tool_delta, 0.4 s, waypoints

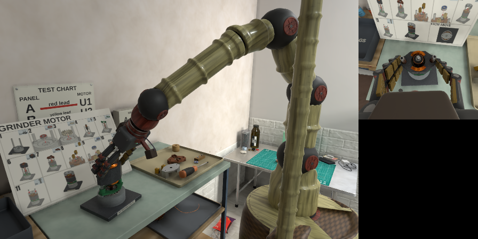R -217 303 657, -55 77 33, 51 0 86, 90. Camera 440, 0 22 97, 100 0 0

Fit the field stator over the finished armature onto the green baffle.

R490500509500500500488
